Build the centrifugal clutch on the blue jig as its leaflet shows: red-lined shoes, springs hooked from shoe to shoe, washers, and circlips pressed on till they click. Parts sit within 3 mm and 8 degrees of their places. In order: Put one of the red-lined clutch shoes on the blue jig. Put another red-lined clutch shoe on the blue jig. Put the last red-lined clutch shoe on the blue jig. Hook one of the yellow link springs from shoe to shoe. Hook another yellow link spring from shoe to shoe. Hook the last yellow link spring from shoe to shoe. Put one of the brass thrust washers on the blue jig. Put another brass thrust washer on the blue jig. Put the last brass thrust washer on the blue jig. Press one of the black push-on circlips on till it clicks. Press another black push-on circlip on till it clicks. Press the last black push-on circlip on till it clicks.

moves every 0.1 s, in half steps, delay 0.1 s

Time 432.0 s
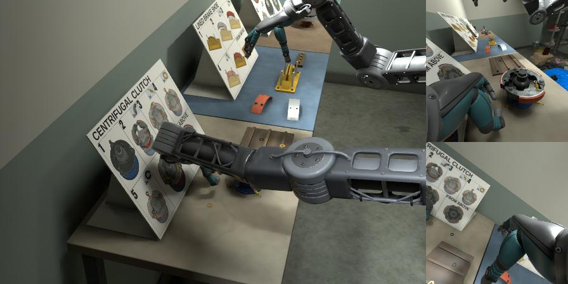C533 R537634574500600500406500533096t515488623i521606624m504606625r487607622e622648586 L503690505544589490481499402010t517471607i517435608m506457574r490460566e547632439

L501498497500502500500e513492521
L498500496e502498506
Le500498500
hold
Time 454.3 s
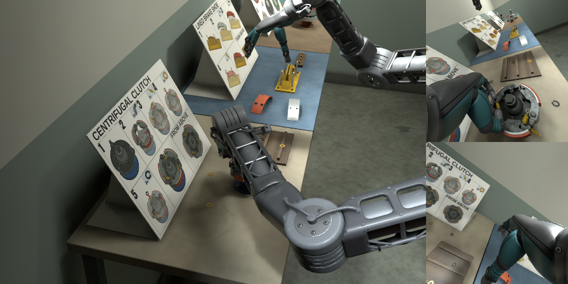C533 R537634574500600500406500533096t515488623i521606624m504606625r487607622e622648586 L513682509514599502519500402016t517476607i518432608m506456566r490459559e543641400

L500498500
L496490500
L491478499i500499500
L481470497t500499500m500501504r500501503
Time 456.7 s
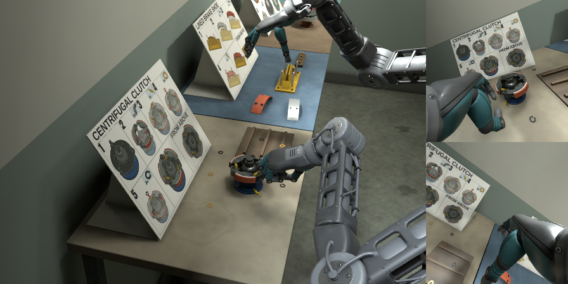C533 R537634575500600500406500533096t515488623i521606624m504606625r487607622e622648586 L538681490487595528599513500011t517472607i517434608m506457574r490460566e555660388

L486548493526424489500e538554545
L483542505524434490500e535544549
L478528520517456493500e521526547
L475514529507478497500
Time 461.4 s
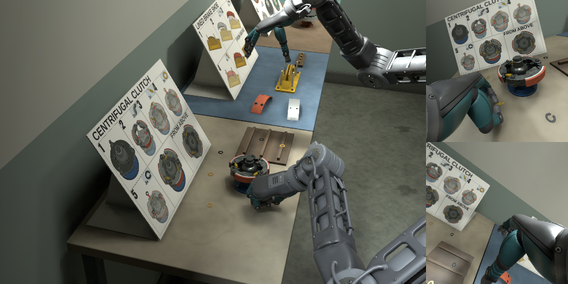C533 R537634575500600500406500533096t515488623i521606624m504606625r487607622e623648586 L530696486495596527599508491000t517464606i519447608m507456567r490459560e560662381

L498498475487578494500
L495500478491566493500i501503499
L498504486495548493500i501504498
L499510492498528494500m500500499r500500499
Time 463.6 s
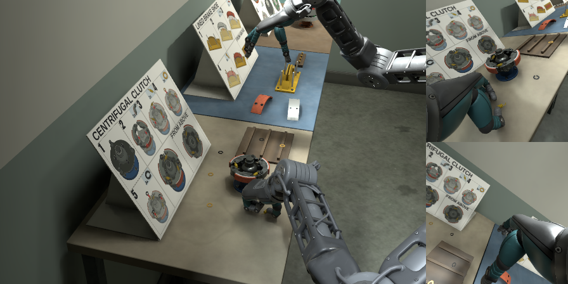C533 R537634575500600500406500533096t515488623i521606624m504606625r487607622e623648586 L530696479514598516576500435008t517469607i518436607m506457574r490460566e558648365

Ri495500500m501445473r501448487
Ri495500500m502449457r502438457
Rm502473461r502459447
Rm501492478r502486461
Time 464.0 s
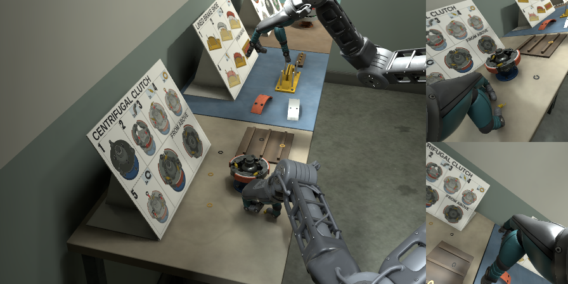C533 R537634575500600500406500533075t515488623i516605624m505552600r488554607e623648586 L530696479514598516576500435008t517469607i518436607m506457574r490460566e558648365

Rm500497492r501498487
Rm500499495r500500495
hold
Rt500502501i500496501 L500498500
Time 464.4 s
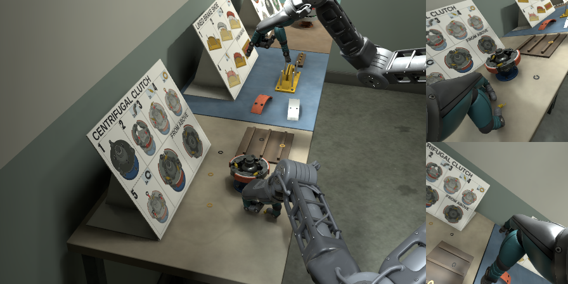C533 R537634575500600500406500533071t515488623i515605624m506543577r490540569e623648586 L530696479514598516576500435008t517469607i518436607m506457574r490460566e558648365

R500508485503494503500t500512502i500483499 L496486495499500503500
R498520462507488506500t500512501i500483497 L488466487
R497534439510480509500t500513501i500486492 L475448471495498504500
R497542424513474512500i501487484 L463436457491496506500
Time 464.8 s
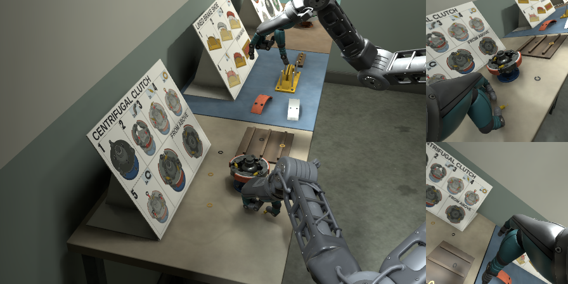C533 R537635571498600503404497529056t515496624i515590623m506543575r490540566e623650585 L529693478513598515576500435008t517469607i518436607m506457574r490460566e557646364

R497546413516470513500i501489487 L457430446490496506500e499450470
R498552404518468512500t500500497i501492492 L455424443490496508500e502446467
R495554398520466513500t500504493i500498498 L452420440490496508500
R497556396522466513500t500510486i500499500 L452420440490496508500i500501500
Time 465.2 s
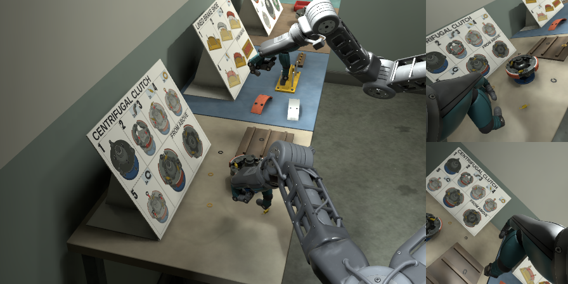C533 R536645554488598513401487509040t515504625i516575608m506543575r490540566e627656582 L521679468507599509578500438008t517469607i518436607m506457574r490460566e557637359

R497556398524466512500t500511484 L453424442490496506500
R496556400525466509500t501510488 L457430446490498506500
R495556398525466507500t500500502i501496499m500500499r500500499 L465442456491498506500
R495556398525468507500t499496504i500499500 L474456467493498505500
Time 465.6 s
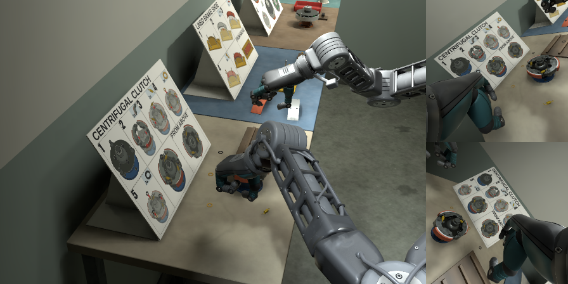C533 R535656534476594525404480482027t516516608i516574608m506543575r490540566e628662578 L511663455502600503580500439007t517469607i518437608m506457574r490460566e559629353

R497558398526468507500t500502497i500499499 L484476481
R497558398528470506500t501512492i501494497m500500498r500500498
R495556398530470505500t502520490i503486494m500500497r500500497
R495556398530470505500t500500499i499503501m500500499r501500500
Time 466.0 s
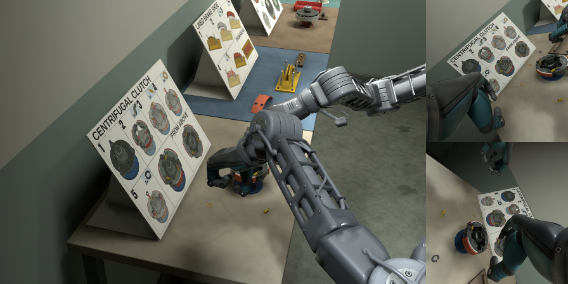C533 R534668513464586536412482457023t516520607i517571606m506543573r490540565e623666571 L507657451500600500580500440007t517469607i518437608m506457574r490460566e559626352

R494556401529472503500m500500502r500500502
R496554405531474502500
R495554413529476501500e462502455
R498554425524480501500
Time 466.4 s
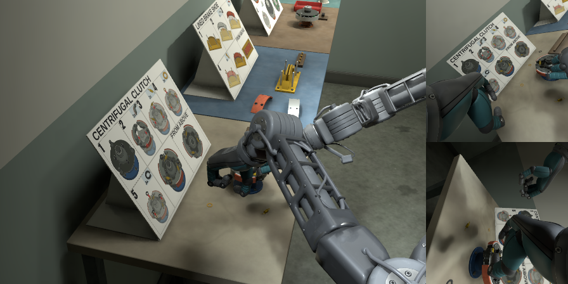C533 R532679493454576546423492437023t516521606i516573607m506543574r490540566e616669561 L507657451500600500580500440007t517469607i518437608m506457574r490460566e559626352

R498552451515488500500 L500500500
R501548476506494500500
R500534496502498499500
R500514500
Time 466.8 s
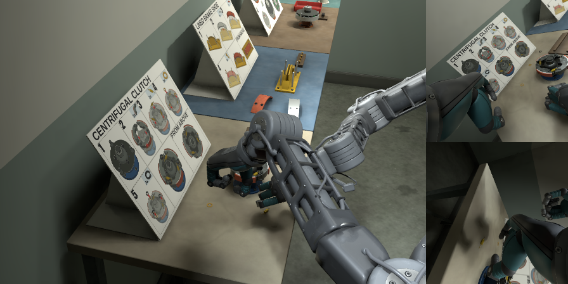C533 R532689481449570551429500429024t516520606i516574607m506543574r490540566e612670554 L507657450500600500580500440007t517469607i518437608m506457574r490460566e559626352

hold
R500500500
hold
R502512495500498500500
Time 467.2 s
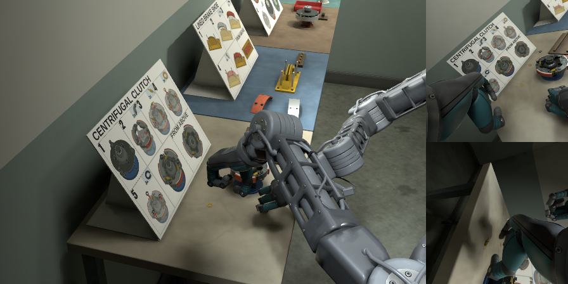C533 R532691481449569551430500429024t516520606i516574607m506543574r490540566e613671554 L507657451500600500580500440007t517469607i518437608m506457574r490460566e559626352

R503526486500496500500
R501530487
R497524497
R494518502
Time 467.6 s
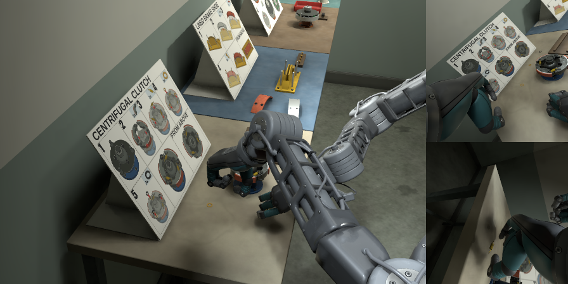C533 R532695480448569550431500428024t516520606i516574607m506543574r490540566e614672553 L507657451500600500580500440007t517469607i518437608m506457574r490460566e559626352

R497514503
R498508501
R500504500
hold
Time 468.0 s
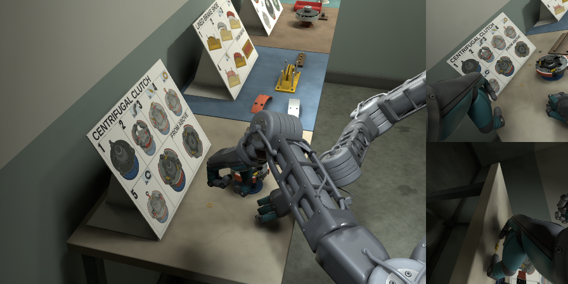C533 R531698480448569550431500428024t516520606i516574607m506543574r490540566e615673553 L507657451500600500580500440007t517469607i518437608m506457574r490460566e559626352

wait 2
R498500501
R499502503
R499502503
R499504503
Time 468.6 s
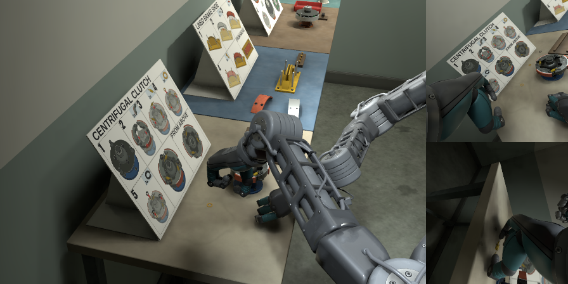C533 R531698480448569550431500428024t516520606i516574607m506543574r490540566e615673554 L507657451500600500580500440007t517469607i518437608m506457574r490460566e559626352

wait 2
R500498500
Rt501504500i500495500
hold
Ri501495500
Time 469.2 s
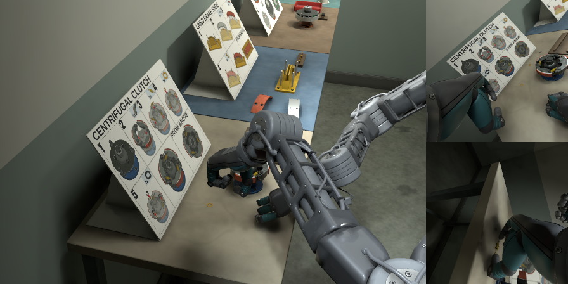C533 R531698480448569550431500428021t516521606i517572607m506543574r490540566e615673554 L507657451500600500580500440007t517469607i518437608m506457574r490460566e559626352

Rt501503500i501495500
Ri500495500
Rt500502500i500495500
Rt500503500i500495500
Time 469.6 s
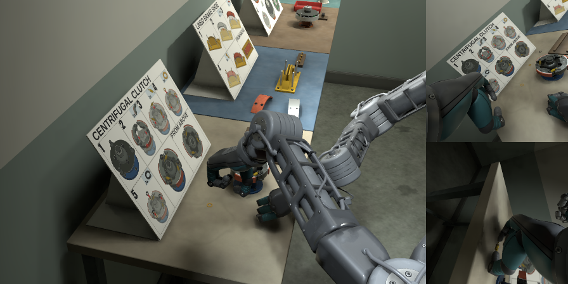C533 R531698480448569550431500428015t517525606i517566608m506543574r490540566e615672554 L507657451500600500580500440007t517469607i518437608m506457574r490460566e559626352

Rt499500500i500499500
Rt500502499i500497498m500500497r500500498
Rr500500497 L501500502
Rt501504499i501495498m500500497
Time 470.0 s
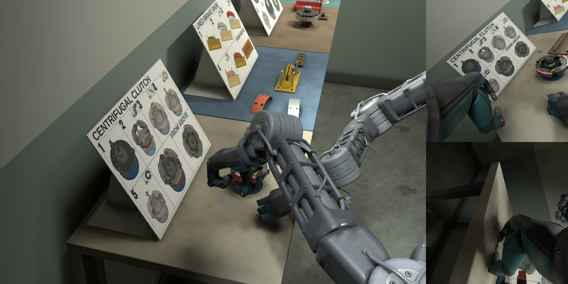C533 R531698480448569550431500428014t517525607i517565608m506543572r490540565e615672554 L507657451500600500580500440007t517469607i518437608m506457574r490460566e559626352

Rm500500497r500500497
Rm500500497r500500497
R502500499m500500497
R504494498r500501498
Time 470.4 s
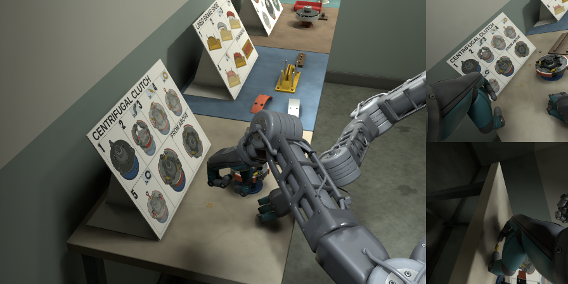C533 R531698480448569550431500428014t517526607i517566608m506543569r490540561e615672554 L508657451500600500580500440007t517469607i518437608m506457574r490460566e559626352

R505486496
R508468493m500501499r500501499
R509450490
R506424493
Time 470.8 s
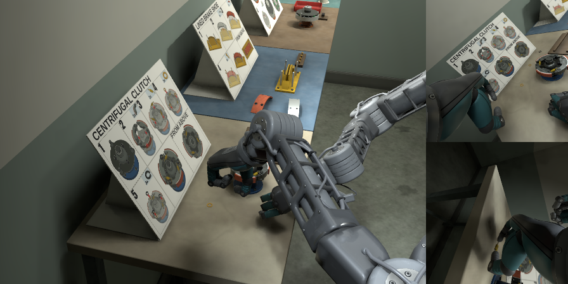C533 R532693479448569550431500428014t518526607i517566608m506544567r490542559e614672553 L508657451500600500580500440007t517469607i518437608m506457574r490460566e559626352

R501406502496502500500
R497406519485508500500
R495418535471518499500e497490514 L500500500
R494446548461526499500
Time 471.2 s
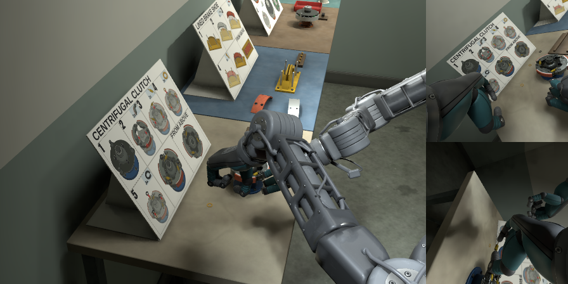C533 R532676481450573546428495430014t518526607i517566608m506544567r490542559e610669553 L507657451500600500580500440007t517469607i518437608m506457574r490460566e559626352

R492470555455532496500
R491488558453536495500
R492494559454538493500
R492498559456538492500
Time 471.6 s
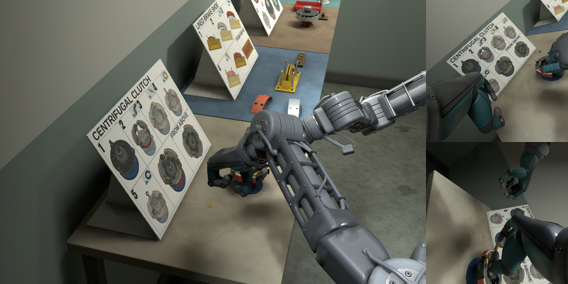C533 R531670491461587531414478454014t518526607i517566608m506544567r490542559e615671556 L508657451500600500580500440007t517469607i518437608m506457574r490460566e559626352

R490500560457538489500
R490502560460540486500
R490502560461542483500
R490500560463542483500
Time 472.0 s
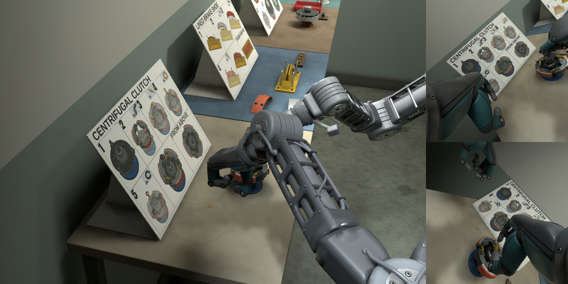C533 R530671503476596511404477487014t518526607i517566608m506544567r490542559e621676556 L508657451500600500580500440007t517469607i518437608m506457574r490460566e559626352

R491502558464542480500
R491508558468542479500
R491514553471538477500
R493528537481526484500
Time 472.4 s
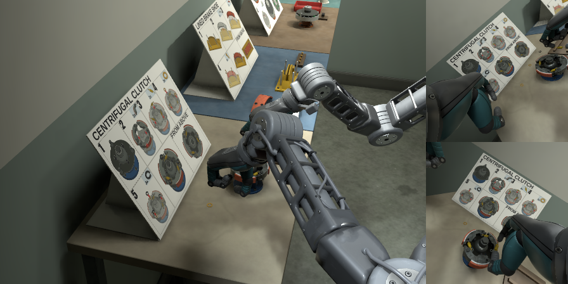C533 R529672514490599491402492520014t518526607i517566608m506544567r490542559e622678552 L508657451500600500580500440007t517469607i518437608m506457574r490460566e559626352

R497536520490514491500
R500528506
hold
hold
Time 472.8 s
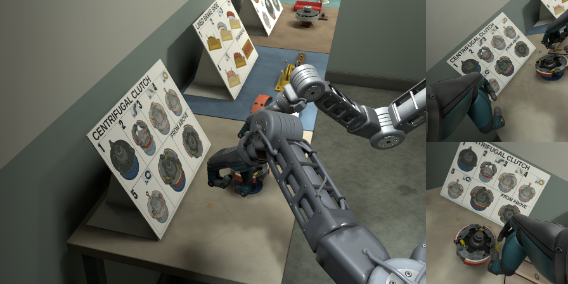C533 R528677518495599484404500530014t518526607i517566608m506544567r490542559e623679551 L508657451500600500580500440007t517469607i518437608m506457574r490460566e559626352

hold
R498506490502498499500
R496514480502496499500
R495518478
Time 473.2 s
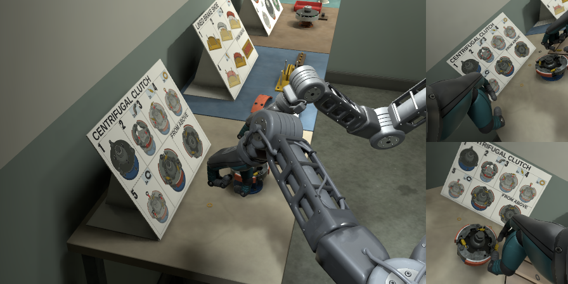C533 R528678517496599485404500529014t518526607i517566608m506544567r490542559e623679551 L508657451500600500580500440007t517469607i518437608m506457574r490460566e559626352

R496516484500498500500
R497510493500498500500
Rt499503498i501495499
hold
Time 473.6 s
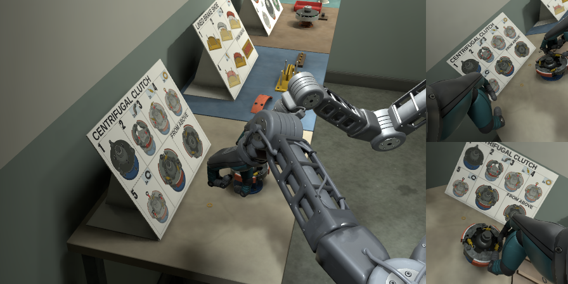C533 R527681514496599485404500527014t518526607i517566608m506544567r490542559e623680549 L508657451500600500580500440007t517469607i518437608m506457574r490460566e559626352

hold
R500504500
R500506500
R502508499498500501500
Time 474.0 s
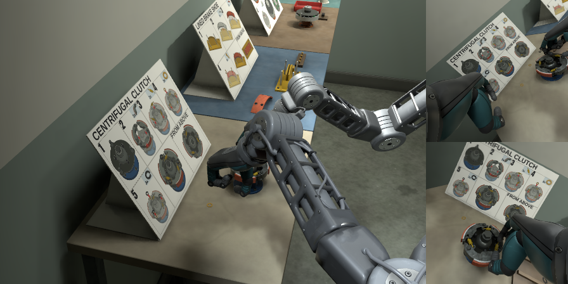C533 R527681514496599485404500527014t517526607i518566609m506544567r490542559e623680549 L508657451500600500580500440007t517469607i518437608m506457574r490460566e559626352

R502508499
R500508500
R500506500
R500504500
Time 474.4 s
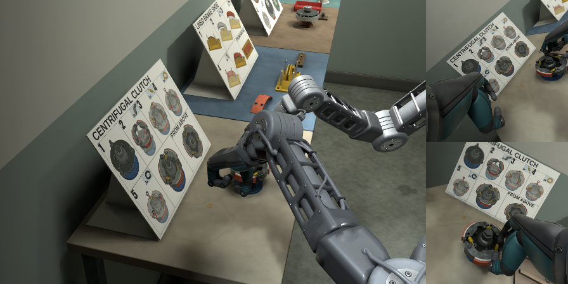C533 R527683514496599485404500527014t517526607i518566609m506544567r490542559e625681549 L508657451500600500580500440007t517469607i518437608m506457574r490460566e559626352

hold
hold
Rt500501499i500497499
Rt500501500i500499500
Rt500498500i500502500
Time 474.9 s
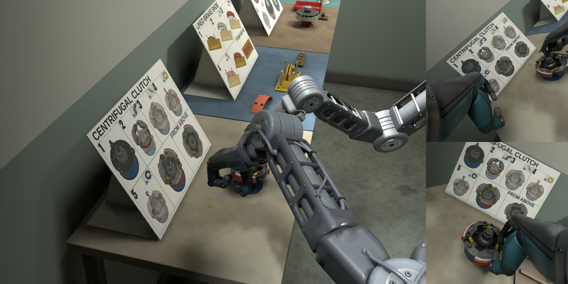C533 R527683514495599485404500527014t517526607i518566609m506544567r490542559e625681549 L508657451500600500580500440007t517469607i518437608m506457574r490460566e559626352

Rt500497500i500503500
hold
Rt499500500
R501494502t500501500
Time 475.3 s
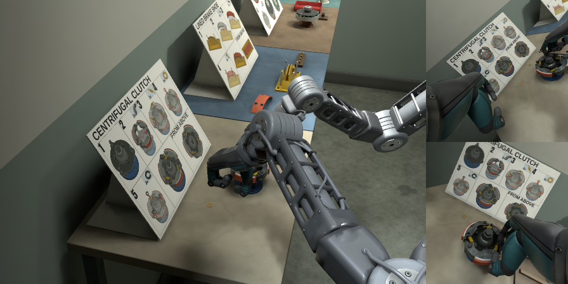C533 R527683514495599485404500527018t517524607i518568609m506544567r490542559e625681549 L508657451500600500580500440007t517469607i518437608m506457574r490460566e559626352

R502482506i500501500
R503474514i500501500m500500502r500499502e493490516
R505470524i500500499m500499505r500499504
R505476524m500500505r500499505
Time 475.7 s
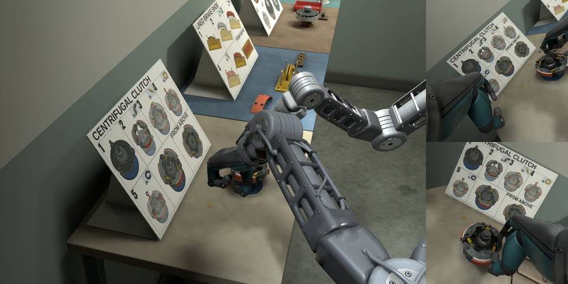C533 R528680515495599484404500527017t517525607i517569609m506544567r490541560e624680550 L508657451500600500580500440007t517469607i518437608m506457574r490460566e559626352

Rm500500505r500500504
R501498502t500501499r500500503
hold
Rm500500501
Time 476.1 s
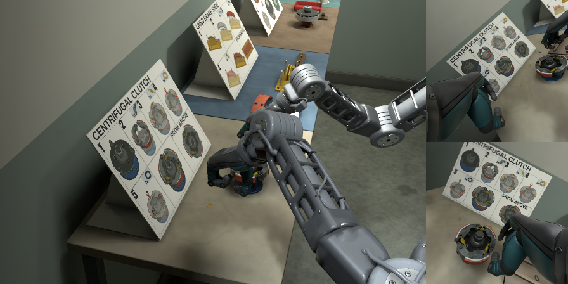C533 R529677518496599484404500527017t517525607i517569608m506544573r490541565e624679552 L508657451500600500580500440007t517469607i518437608m506457574r490460566e559626352

R493500503503494501500t500501500i500498499
R476500503505484502500t500503499i500496498m500500498r500500498
R455498505507470501500t500501500i500499499m500500501r500499500
R435496509510458503500t500503499i500497499m500500499r500500499
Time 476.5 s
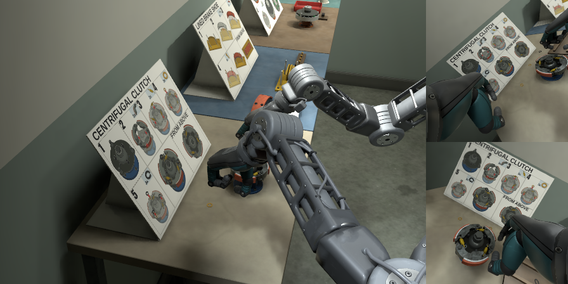C533 R527677519496599486402499522014t517526606i517567607m506544574r490541565e623678553 L508657451500600500580500440007t517469607i518437608m506457574r490460566e559626352

R417496514512446504500t500499501i500500501m500500501r500500501
R406496514512436504500t500501500i500497500m500500499r500500499
R404504513512436502500t500501501i500499501m500500501r500500501
R410518513512440502500t500502500i500498500e435430505
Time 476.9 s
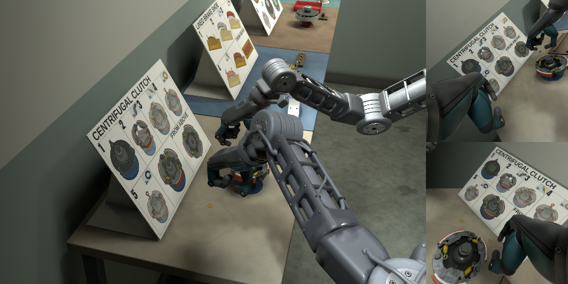C533 R511677521499600493401498485012t517528606i517566607m506544573r490540565e612669556 L508657451500600500580500440007t517469607i518437608m506457574r490460566e559626352

R431538511509454501500t500500501i500500501e452444504
R458558508506472500500t500502499i500497499m500500499r500500499e475472497
R482566503502486499500t500501500i500499500m500500501r500500501
R496556500m500500501
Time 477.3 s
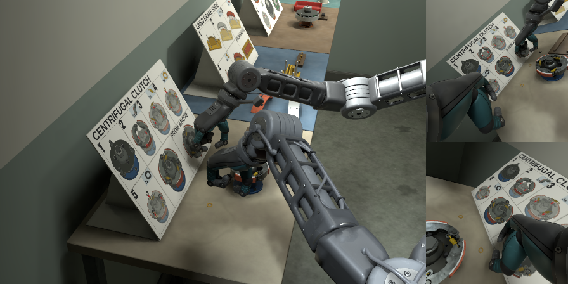C533 R496684524500600500411500454010t517529606i518564608m506543574r490540566e601658556 L507657451500600500580500440007t517469607i518437608m506457574r490460566e559626352

R498536501i500501500r500500501
R498516501501500502500
R500504500
hold
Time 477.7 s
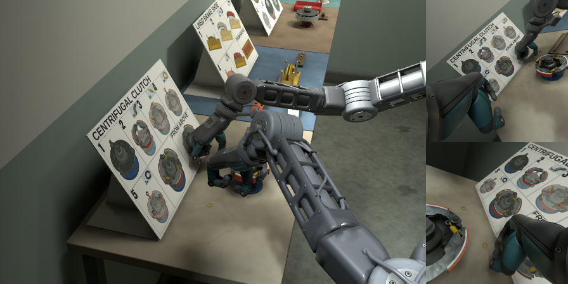C533 R496692524500600500413500452009t517530606i518564608m506543574r490540566e602660555 L508657451500600500580500440007t517469607i518437608m506457574r490460566e559626352

hold
R504510488
R505520476
R508526471
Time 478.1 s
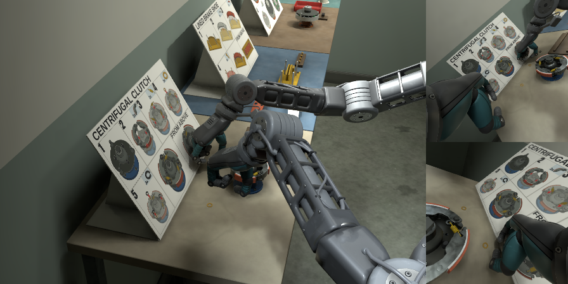C533 R496693523500600500412500452009t517530606i518565608m506543574r490540566e602660554 L507657451500600500580500440007t517469607i518437608m506457574r490460566e559626352

R506524478
R504520490
R501516497
R500512500
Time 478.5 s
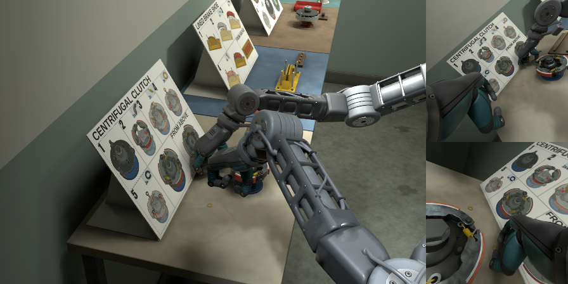C533 R497698519500600500413500451009t517530606i518565608m506543574r490540566e604663553 L508657451500600500580500440007t517469607i518437608m506457574r490460566e559626352

R500510500
hold
hold
hold
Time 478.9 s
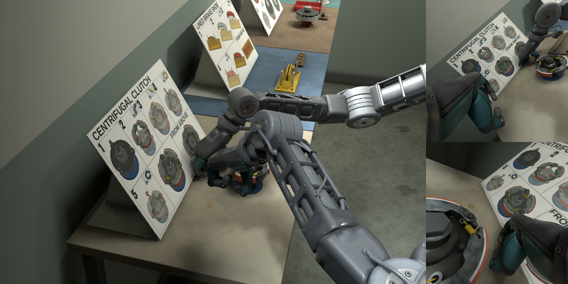C533 R497700519500600500413500452009t517530606i518565608m506543574r490540566e604663552 L508657451500600500580500440007t517469607i518437608m506457574r490460566e559626352

R500502500
hold
R500504500
hold
R500504500
